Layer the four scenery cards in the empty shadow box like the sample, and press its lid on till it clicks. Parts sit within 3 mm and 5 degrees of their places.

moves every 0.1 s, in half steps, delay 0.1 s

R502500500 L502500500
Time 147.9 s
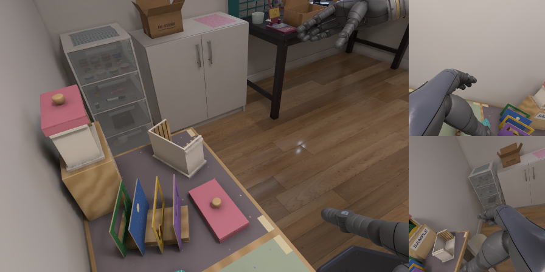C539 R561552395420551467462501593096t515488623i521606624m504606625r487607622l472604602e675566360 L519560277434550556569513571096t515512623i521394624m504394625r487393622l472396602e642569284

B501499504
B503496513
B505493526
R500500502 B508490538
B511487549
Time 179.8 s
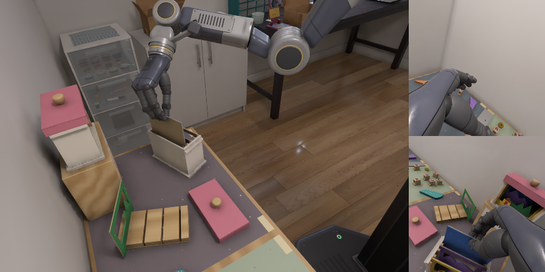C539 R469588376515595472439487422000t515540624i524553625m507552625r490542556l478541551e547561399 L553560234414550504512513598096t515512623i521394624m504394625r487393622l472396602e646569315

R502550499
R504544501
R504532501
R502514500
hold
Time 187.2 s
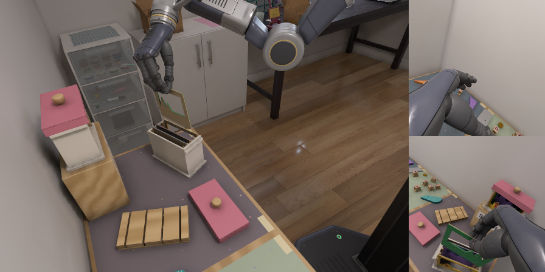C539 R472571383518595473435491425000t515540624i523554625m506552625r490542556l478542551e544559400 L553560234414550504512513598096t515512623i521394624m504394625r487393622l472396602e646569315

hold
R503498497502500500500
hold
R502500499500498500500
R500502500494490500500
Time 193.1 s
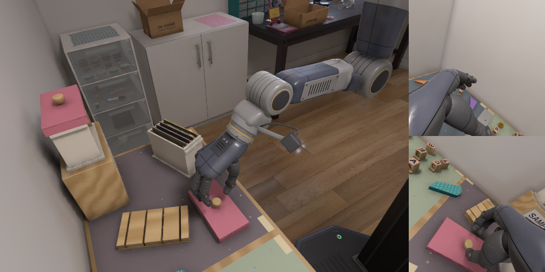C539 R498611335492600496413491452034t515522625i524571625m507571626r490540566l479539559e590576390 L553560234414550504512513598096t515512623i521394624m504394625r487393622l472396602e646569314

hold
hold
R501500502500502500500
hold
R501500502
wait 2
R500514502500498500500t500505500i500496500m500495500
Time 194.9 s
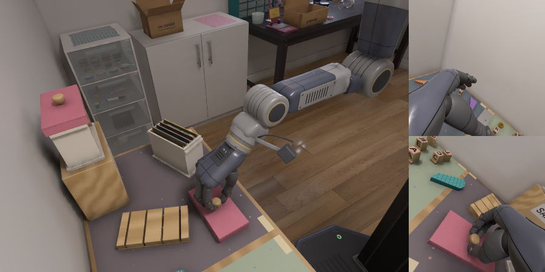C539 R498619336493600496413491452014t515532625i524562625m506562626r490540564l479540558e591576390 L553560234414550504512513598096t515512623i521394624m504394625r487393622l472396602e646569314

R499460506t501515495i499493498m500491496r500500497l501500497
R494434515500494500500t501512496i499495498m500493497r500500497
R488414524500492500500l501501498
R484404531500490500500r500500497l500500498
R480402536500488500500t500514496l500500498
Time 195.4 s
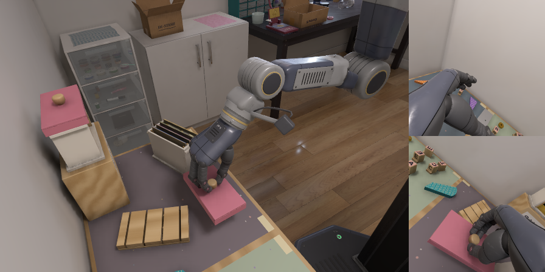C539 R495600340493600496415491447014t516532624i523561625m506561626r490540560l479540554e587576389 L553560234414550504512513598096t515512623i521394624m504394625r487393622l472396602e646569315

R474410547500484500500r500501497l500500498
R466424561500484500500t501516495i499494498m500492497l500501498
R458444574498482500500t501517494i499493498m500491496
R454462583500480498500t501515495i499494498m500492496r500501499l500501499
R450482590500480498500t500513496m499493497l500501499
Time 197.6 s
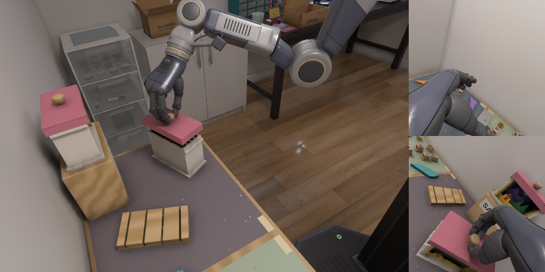C539 R472588379494600493437491423014t515532624i524561625m506561626r490543556l478542551e559568395 L553560234414550504512513598096t515512623i521394624m504394625r487393622l472396602e646569315

R506512500
R504516499498498501500
R502516500
R502516500500500500500
R502516500
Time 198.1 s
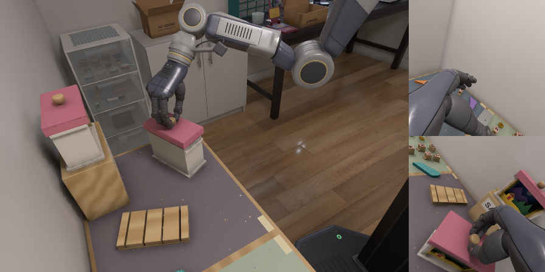C539 R472592379494599492438490422014t515532624i524561625m506561626r490543556l478542551e561569395 L553560234414550504512513598096t515512623i521394624m504394625r487393622l472396602e646569315

R502516499
R502516499
R504518499
R504528499t501514496i499494498m500492497
R502536499t501516496i498493498m499491497
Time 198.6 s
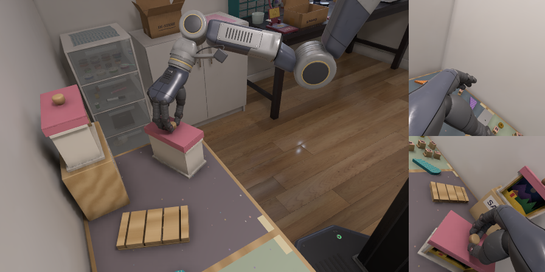C539 R472595379493599493438490422014t515532624i524561625m506561626r490543556l478542551e561569395 L553560234414550504512513598096t515512623i521394624m504394625r487393622l472396602e646568315

R502544499t502517495m499490496
R502548499
R502546499i499492497
R502534499
R500522498
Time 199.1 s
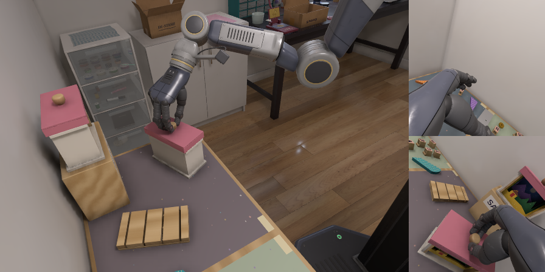C539 R473595380492599493438490422013t515534624i524561625m506562626r490543556l478542551e561569395 L554560234413550504512513598096t515512623i521394624m504394625r487393622l472396602e646569315

R500510498
R502502499
R504500499
hold
hold
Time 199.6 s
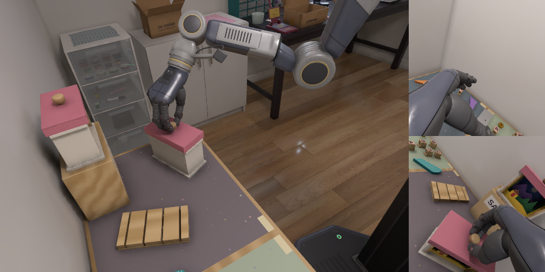C539 R472595379494600493438491422013t515533624i524561625m506561626r490543556l478542551e561570395 L553560234414550504512513598096t515512623i521394624m504394625r487393622l472396602e646569314

R502500499t501513496i499495498m500493497
R502498499t500504499i500498500m500497499
R502496499t500499500i500501500m500501500
R502490499t500498500i500502500m500502500
R504476499t500497500i500503500m500503500
R506460501t500496500i500505500m500504500
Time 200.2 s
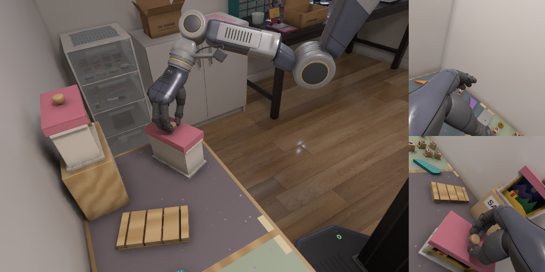C539 R473594379494600492438490422018t515530624i524562625m506564626r490543556l478542551e561569395 L553560234414550504512513598096t515512623i521394624m504394625r487393622l472396602e646569315

R514440512496500501500t500489500i500512500m500511499r500498503l500498504
R526424521489500501500t500483500i500517500m500517499r500499503l500499503
R542424536483500502500r500498506l501498505
R558434548479498503500r500500504l501500503
R563442551477498502500i499502500r500500504l500500503
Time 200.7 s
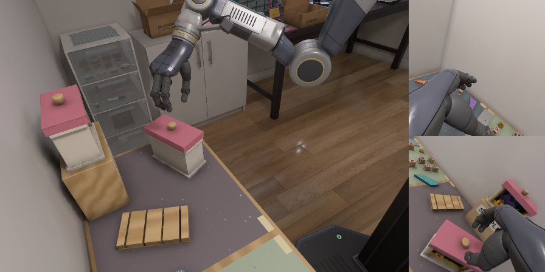C539 R479577385492598483438482423053t515513624i524580625m506581625r490541561l478540556e561569397 L553560234414550504512513598096t515512623i521394624m504394625r487393622l472396602e646569315

R560448548477498502500r500500502l500500502
R546460537481498501500r500500502
R531474524488498499500r500500502l501500501
R516488510l501500501
R506496501498500500500r500499501
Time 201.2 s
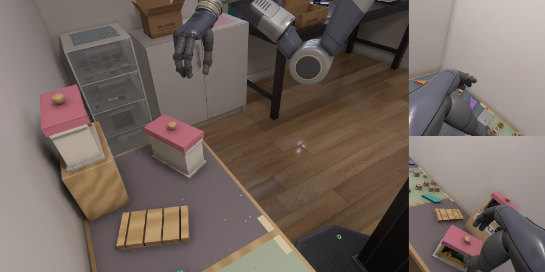C539 R491566394491594468440469426055t515511624i523581625m506582625r490541565l479540558e562569400 L553560234414550504512513598096t515512623i521394624m504394625r487393622l472396602e646569314

Rl500499501
R502498500
hold
hold
hold
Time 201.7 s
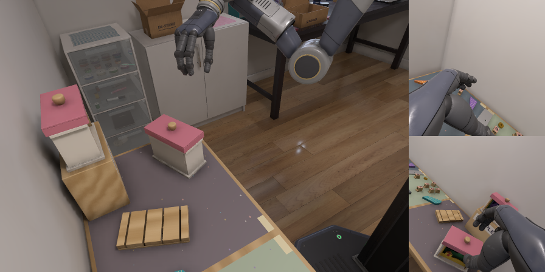C539 R491566394491594467440469427055t515511624i523581625m506582625r490540566l478539560e562569400 L553560234414550504512513598096t515512623i521394624m504394625r487393622l472396602e646569315

hold
hold
hold
hold
hold
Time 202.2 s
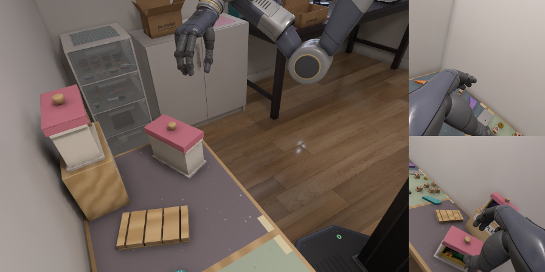C539 R491566394491594467440469427055t515511624i523581625m506582625r490540566l478539560e562569400 L553560234414550504512513598096t515512623i521394624m504394625r487393622l472396602e646569315

done
